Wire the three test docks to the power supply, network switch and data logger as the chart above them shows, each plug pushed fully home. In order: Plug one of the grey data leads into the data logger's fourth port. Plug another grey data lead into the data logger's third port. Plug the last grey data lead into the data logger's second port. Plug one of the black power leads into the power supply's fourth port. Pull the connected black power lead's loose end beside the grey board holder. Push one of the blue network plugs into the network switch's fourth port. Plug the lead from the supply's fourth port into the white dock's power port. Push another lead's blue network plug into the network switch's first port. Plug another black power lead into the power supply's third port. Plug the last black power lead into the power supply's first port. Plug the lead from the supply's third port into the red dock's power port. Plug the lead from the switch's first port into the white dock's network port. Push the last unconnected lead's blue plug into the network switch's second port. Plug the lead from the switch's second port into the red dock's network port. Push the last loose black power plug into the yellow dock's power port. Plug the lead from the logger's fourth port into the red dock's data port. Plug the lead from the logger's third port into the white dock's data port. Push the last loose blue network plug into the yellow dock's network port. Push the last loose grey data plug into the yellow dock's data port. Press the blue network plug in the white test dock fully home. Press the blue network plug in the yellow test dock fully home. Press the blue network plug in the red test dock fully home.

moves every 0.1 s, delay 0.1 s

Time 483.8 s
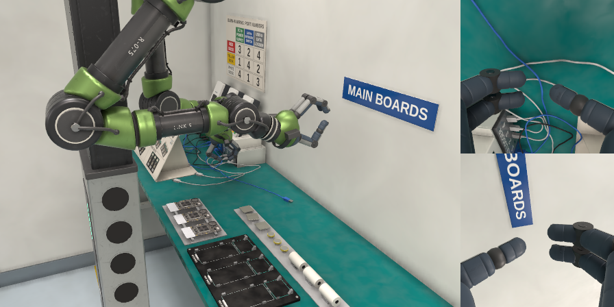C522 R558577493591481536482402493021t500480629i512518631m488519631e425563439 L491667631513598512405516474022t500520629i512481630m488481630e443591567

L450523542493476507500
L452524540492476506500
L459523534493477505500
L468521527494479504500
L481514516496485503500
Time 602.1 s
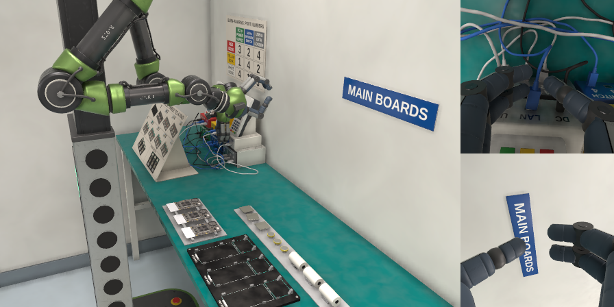C522 R529577552592481535482402493021t500480629i512518631m488519631e394563499 L487665688492600496460500592013t500515646i512486646m488485647e425590632

L501500500501503493500m500500499
L503500501501503490500
L505501502501503489500
L507501503501503489500
L507501502502502491500
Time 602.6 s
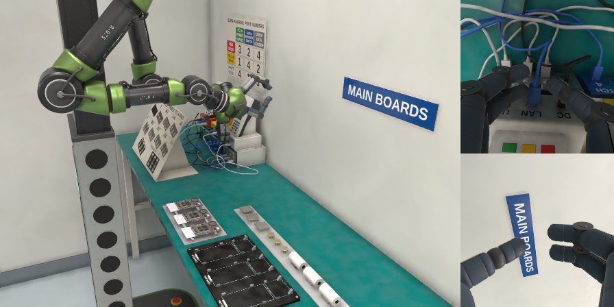C522 R528577552592481535482402493021t500480629i512518631m488519631e394563499 L488665688502600497463503593017t500518645i512483646m488484646e421590630

L506500502502502493500m500500501
Lm500499500
hold
L500500500m500499500
hold
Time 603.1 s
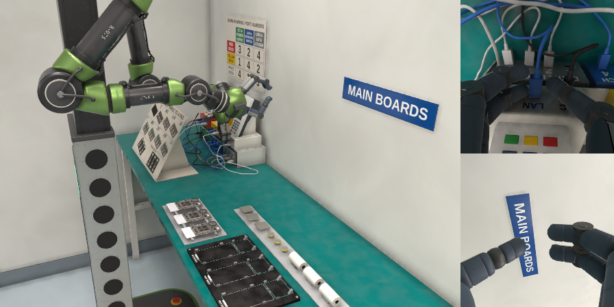C522 R528577552592481535482402493021t500480629i512518631m488519631e394563499 L490665689511599499466504594017t500518645i512483646m488484646e418591629

hold
L501500500t500495500i500504500m500504500
L502500500
Lt500495500i500504500m500504500
Lt500495500i500504500m500499500
Lt500496498i500502499m500503499
Lt500490495i500508497m500509497
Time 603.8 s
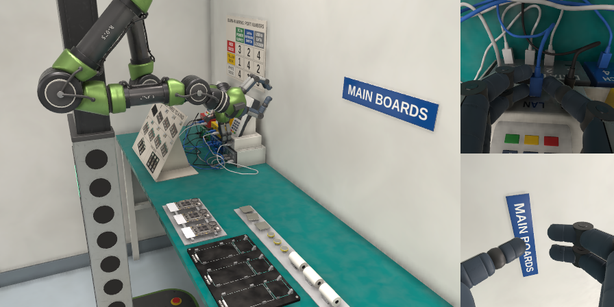C522 R528577552592481535482402493021t500480629i512518631m488519631e394563499 L491665689511599499466504594011t500514646i512486647m488485647e419591629

L502499500t500484491i500513494m500515494
L504498500t500483491i500514494m500515494
L506498501i500514494m500515494
L508497502t500485493
hold
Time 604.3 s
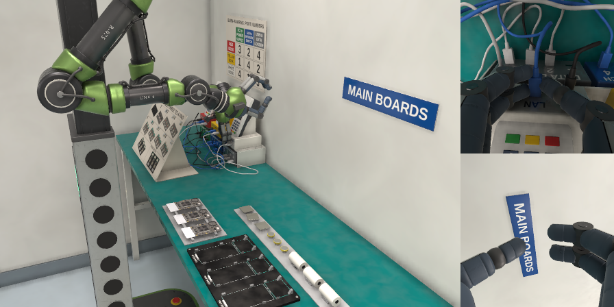C522 R528577552592481535482402493021t500480629i512518631m488519631e394563499 L491665689511599499466505594007t500511644i512487646m488486646e419590629

hold
hold
L503499501
L501500501
L499500500
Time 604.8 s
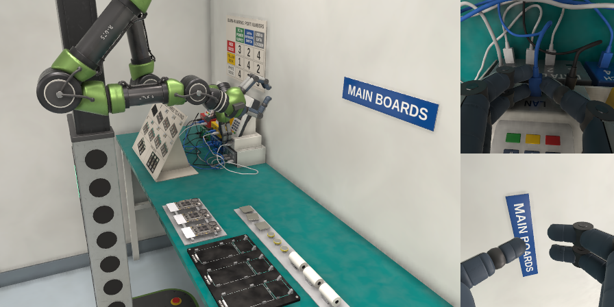C522 R528577552592481535482402493021t500480629i512518631m488519631e394563499 L491665689510599499466505594007t500511644i512487646m488486646e420590630

L498499499
hold
hold
hold
hold
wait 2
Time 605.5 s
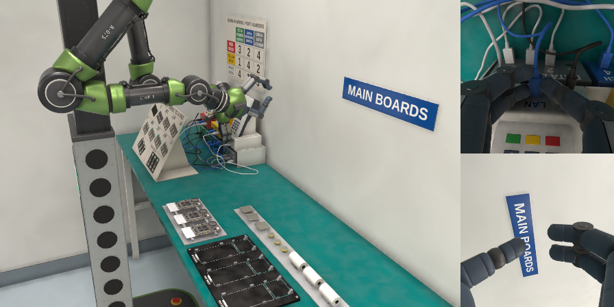C522 R529577552592481535482402493021t500480629i512518631m488519631e394563499 L491665689511599499466504594007t500511644i512488646m488486646e419591629

hold
L499498499
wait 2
Lt500489495i500510496m500512495
Lt500496499i500504499m500504499
Lt500501500i500499500m500499500
Lt500502500i500498500m500498500
Li500498500m500498500
Li500498500
Lt500501500
L500497500
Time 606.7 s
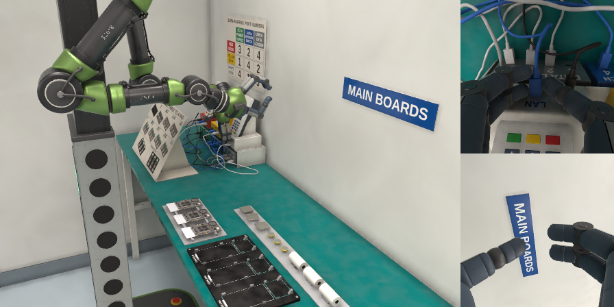C522 R528577552592481535482402493021t500480629i512518631m488519631e394563499 L491665689511599499466504594012t500514644i512485646m488484647e419591629

L500493500
L498487500t500501500
L496482499t500502500i500499500
L496485499t500503501m500499500
hold
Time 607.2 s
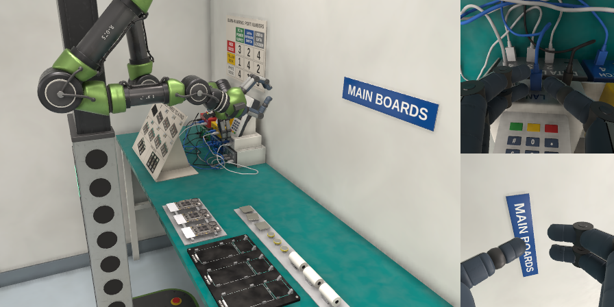C522 R529577552592481535482402493021t500480629i512518631m488519631e394563499 L490662689511599499466504594014t500515645i512484646m488484647e418591628

hold
Li500499500
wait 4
L500500500
hold
hold
hold
L489496510
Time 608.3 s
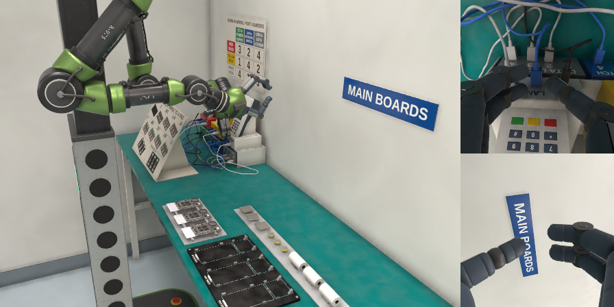C522 R528577552592481535482402493021t500480629i512518631m488519631e394563499 L490660689511599499466504594017t500518645i512483646m488483647e417591628

L479493521500500499500
L471493535
L470495544
L472497551
L475499554
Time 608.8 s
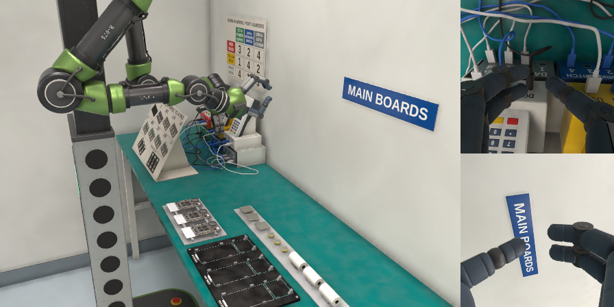C522 R528577552592481535482402493021t500480629i512518631m488519631e394563499 L483658698512599499466505594017t500518645i512483646m488483647e416591628

L479501553
L483503550
L490505543
L496506535
L500504522
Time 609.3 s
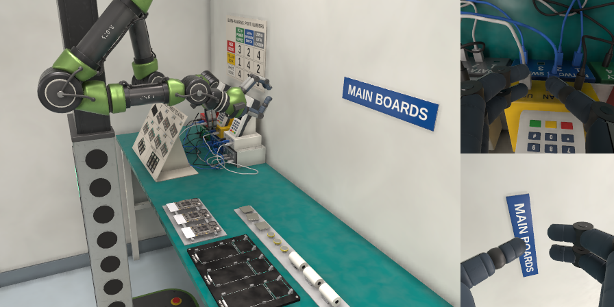C522 R528577552592481535482402493021t500480629i512518631m488519631e394563499 L474659721512599499466505594017t500518645i512483646m488483647e421590636

hold
hold
hold
hold
hold
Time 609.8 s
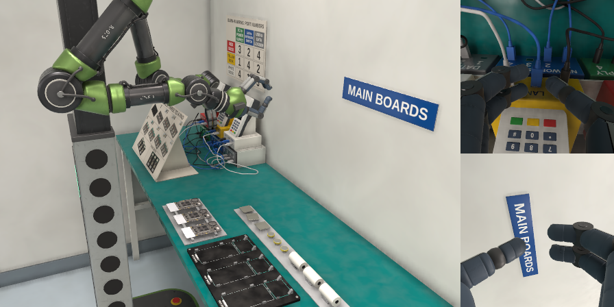C522 R528577552592481535482402493021t500480629i512518631m488519631e394563499 L474660725512599499466505594017t500518645i512483646m488483647e424589640

L500504499
L501508499501500500500
L501511499
L501511499
L501510500
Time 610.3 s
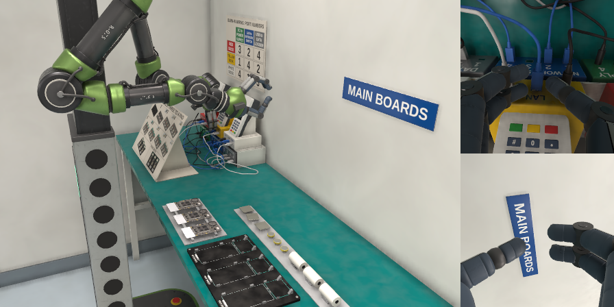C522 R528577552592481535482402493021t500480629i512518631m488519631e394563499 L474663725512599500466504594017t500518645i512483646m488483647e424589640

L501507500
hold
L500501499
hold
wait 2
Lt500496500i500503500m500504500
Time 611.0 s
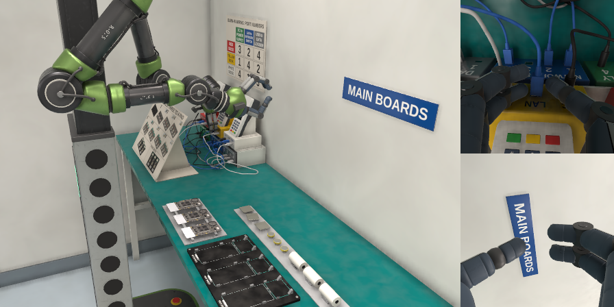C522 R528577552592481535482402493021t500480629i512518631m488519631e394563499 L475665725512599500466504594017t500518645i512483646m488483647e424589641

L500500500t500495500i500504500m500505500
Lt500495500m500505500
Lt500499500i500504500m500505500
Lt500501500i500504501m500501500
Lt500495498i500503499m500504498
Lt500487495i500507497m500510496
Lt500480491i500512494m500515494
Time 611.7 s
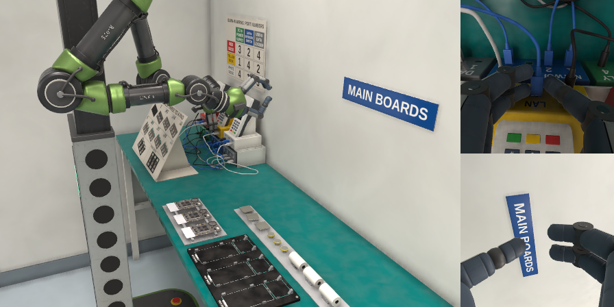C522 R528577552592481535482402493021t500480629i512518631m488519631e394563499 L475665725512599500466504594011t500515646i512487647m488486647e425589641

Lt500481491i500513494m500515494
L502499500t500482491i500514494m500516493
L504498501m500517493
L507497502t500483492
L508497503
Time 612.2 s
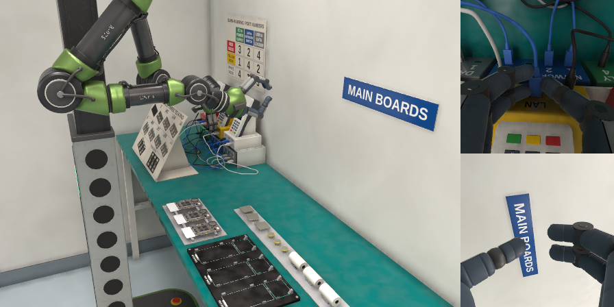C522 R528577552592481535482402493021t500480629i512518631m488519631e394563499 L475665725512599500466504594007t500511644i512488646m488487647e425589641

L508497503
hold
hold
L503499502
L500500501
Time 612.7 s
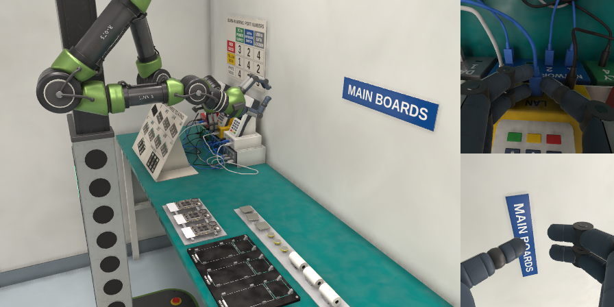C522 R528577552592480535482402493021t500480629i512518631m488519631e394563499 L475665725511599499466504594007t500511644i512488646m488487647e425589642

L498500500
L498500500
hold
hold
hold
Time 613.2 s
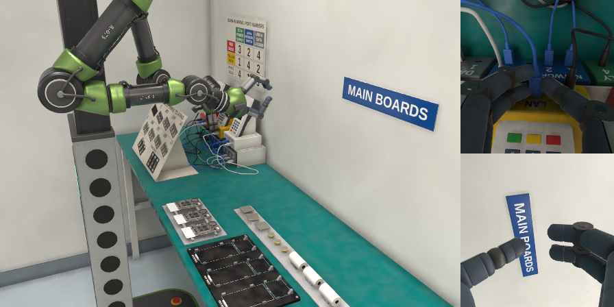C522 R529577552592481535482402493021t500480629i512518631m488519631e394563499 L475665725512599500467504594007t500511644i512488646m488487647e425589641

Lt500488495i500510496m500513495
Lt500496499i500504499m500504499
Lt500501500i500499500m500499500
Lt500502500i500498500m500498500
Lt500503500i500497500m500497500
hold
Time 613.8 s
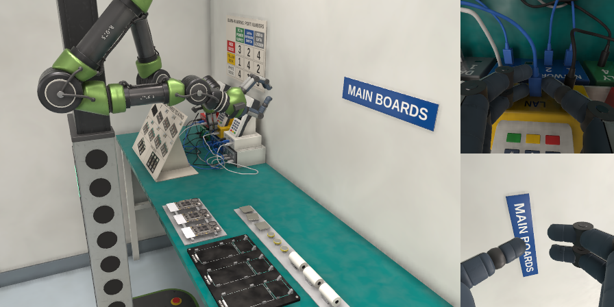C522 R528577552592481535482402493021t500480629i512518631m488519631e394563499 L475665725512599500466504594010t500513645i512486646m488485647e425589641

L499499499i500498500
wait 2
L500497499t500502500m500500499
L500493500
L498486499t500502500
L496482498
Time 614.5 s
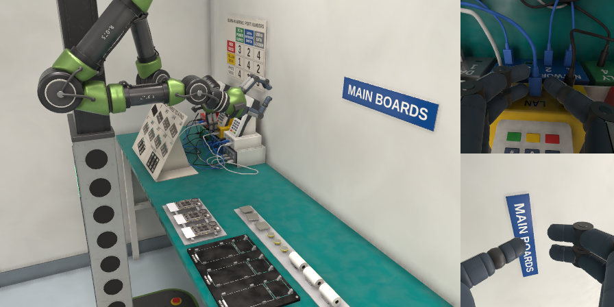C522 R528577552592481535482402493021t500480629i512518631m488519631e394563499 L474665725512599500466504594015t500516645i512484646m488483647e424589641

L496485498t500501500
hold
hold
hold
hold
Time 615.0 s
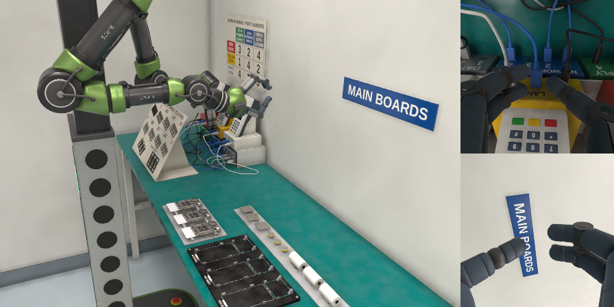C522 R528577552592481535482402493021t500480629i512518631m488519631e394563499 L474660725512599500466504594017t500518645i512484646m488483646e423589639

L490496510
L479493521
L472492536
L471494545
L473497552500499500500
L475499555
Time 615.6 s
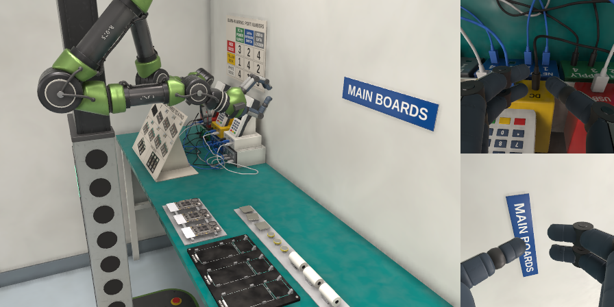C522 R528577552592481535482402493021t500480629i512518631m488519631e394563499 L466658735512599500466504594017t500518645i512484646m488483646e424588644

L480501553
L484502550
L491503542
L496504534
L500503520
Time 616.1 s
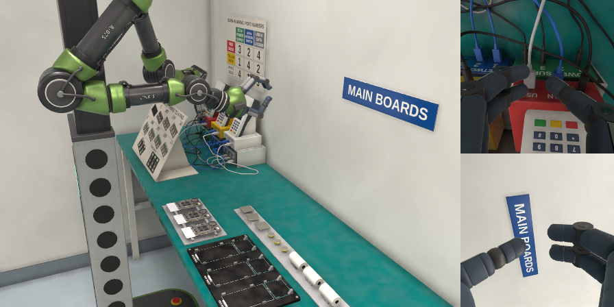C522 R528577552592481535482402493021t500480629i512518631m488519631e394563499 L458659757512599499466505594017t500518645i512484646m488483646e427582662

hold
L500500502
hold
L500499499500500500500
hold
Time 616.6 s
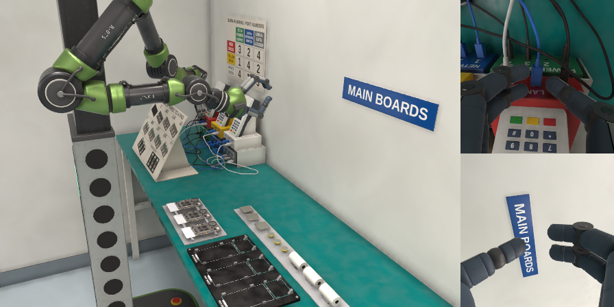C522 R528577552592481535482402493021t500480629i512518631m488519631e394563499 L458660762512599500466504594017t500518645i512484646m488483646e429579668

hold
L500503498500501500500
L500507498
L500510498
L500510499
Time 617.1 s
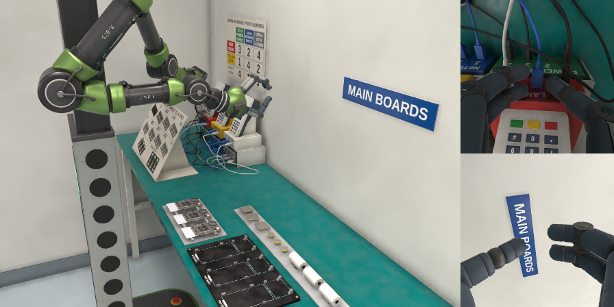C522 R528577552592481535482402493021t500480629i512518631m488519631e394563499 L458661762512599499466505594017t500518645i512484646m488483646e429579668

L500509499
L500507499
L500504499
hold
hold
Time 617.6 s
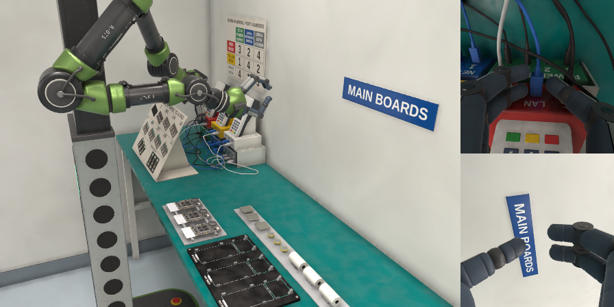C522 R528577552592481535482402493021t500480629i512518631m488519631e394563499 L458665762512599499466505594017t500518645i512484646m488483646e430578670

L500499499
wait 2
Lt500496500i500505500m500505500
L500499499
hold
Lt500496500i500501500m500499500
L500499499t500497499i500503499m500503499
Lt500490496i500508497m500509497
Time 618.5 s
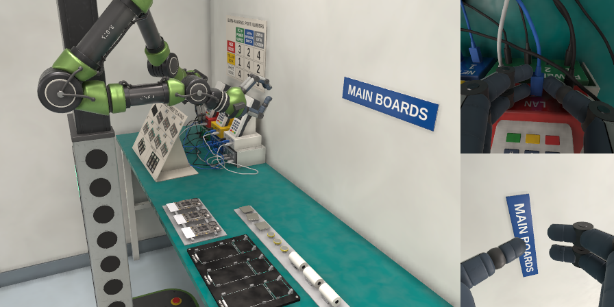C522 R528577552592481535482402493021t500480629i512518631m488519631e394563499 L458665762512599499466505594011t500514646i512487647m488486647e430578670

Lt500484492i500514494m500515494
Lt500483492i500515494m500515494
Lt500483492i500515494m500515494
hold
hold
hold
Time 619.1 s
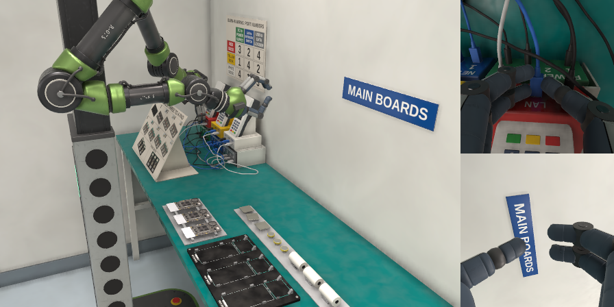C522 R528577552592481535482402493021t500480629i512518631m488519631e394563499 L458665762512599499466505594007t500512644i512488646m488487646e430578670

L501499500
L503498500
L506498501
L508497502
L509497503
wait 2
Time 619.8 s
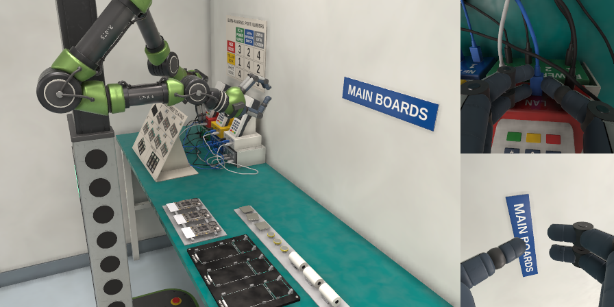C522 R528577552592480535482402493021t500480629i512518631m488519631e394563499 L459665762511599499466505594007t500512644i512488646m488488646e430577671

hold
L504498501
L501499500
L499499499
L499499498
L499499498
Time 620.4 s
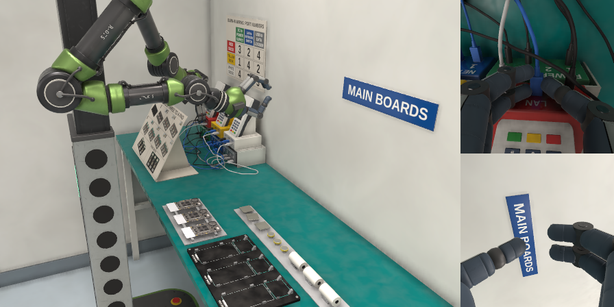C522 R528577552592481535482402493021t500480629i512518631m488519631e394563499 L459665762512599499466505594007t500512644i512488646m488488646e430578670

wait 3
Lt500492497i500507497m500508497
L500499499t500499500i500500501m500501500
Lt500502500i500498500m500499500
Lt500503500i500497500m500497500
hold
hold
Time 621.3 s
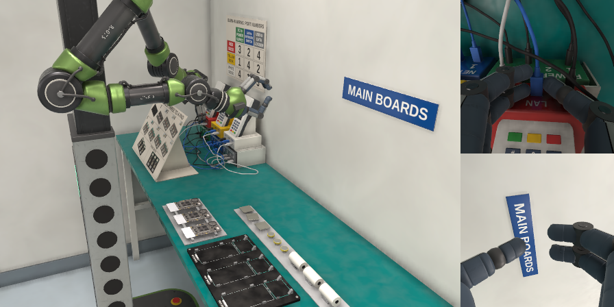C522 R528577552592481535482402493021t500480629i512518631m488519631e394563499 L458665762512599499466505594011t500515645i512487647m488486647e430578670

hold
Li500498500m500499500
L500497499t500501500m500499500
L500494499t500502501
L499490499m500499500
L498485498
L496477494
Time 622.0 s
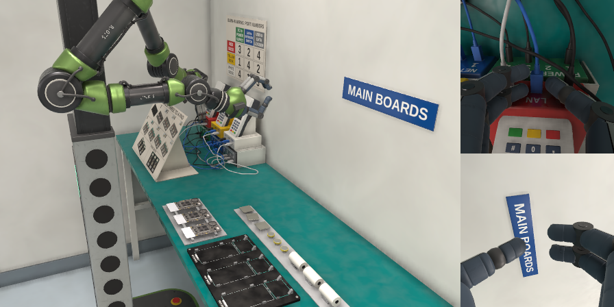C522 R528577552592481535482402493021t500480629i512518631m488519631e394563499 L458663762512599499466505594017t500518645i512483647m488483647e429579669

L495467487500499500500
L497458477501497499500
L500453464502496499500
L504453454502495499500
L507454446502495499500
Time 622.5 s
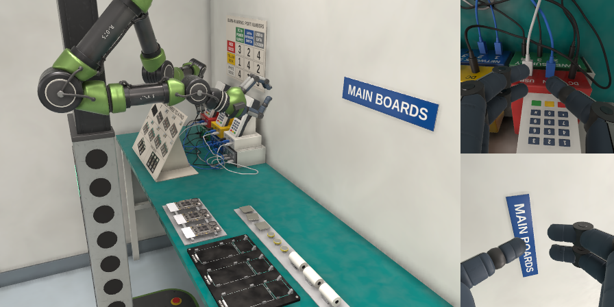C522 R528577552592481535482402493021t500480629i512518631m488519631e394563499 L457651756513599501464504593017t500518646i512483647m488483647e426584659

L509457443501495498500
L511460441501495498500
L511463441501495498500
L512465442501495499500
L511469447501495499500
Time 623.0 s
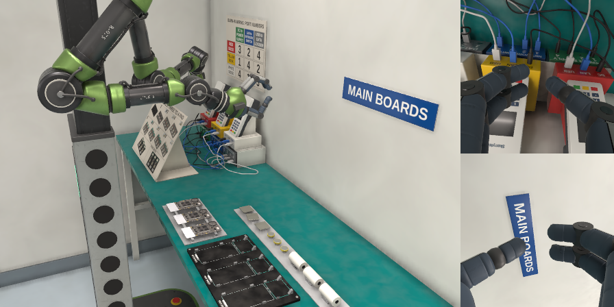C522 R528577552592481535482402493021t500480629i512518631m488519631e394563499 L462631731515599506457501590017t500518646i512483647m488483647e421590639

L510475454502495499500
L507482466501496499500
L504490480
L502496492
hold
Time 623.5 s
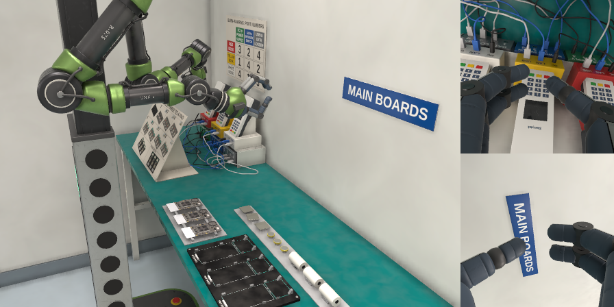C522 R528577552592481535482402493021t500480629i512518631m488519631e394563499 L465622715515598509452500588017t500518646i512483647m488483647e416591629

hold
hold
hold
hold
hold
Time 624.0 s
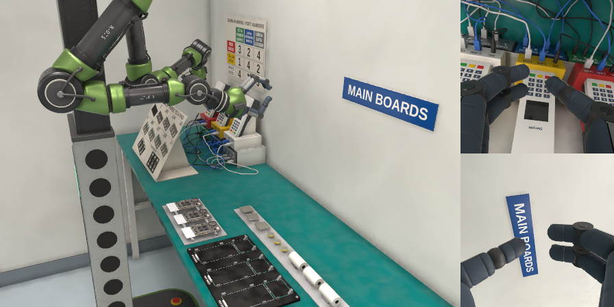C522 R528577552592481535482402493021t500480629i512518631m488519631e394563499 L466623715516598508452500588017t500518646i512483647m488483647e416591629

hold
hold
hold
hold
hold
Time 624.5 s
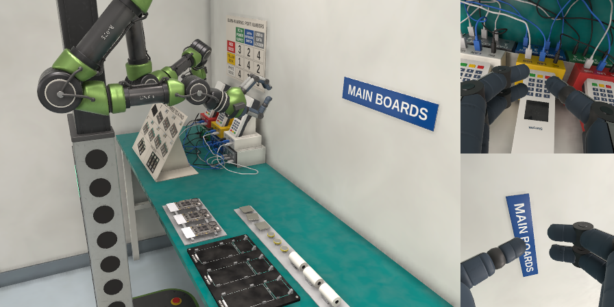C522 R528577552592481535482402493021t500480629i512518631m488519631e394563499 L466623715516598508452500588017t500518646i512483647m488483647e416591629

done
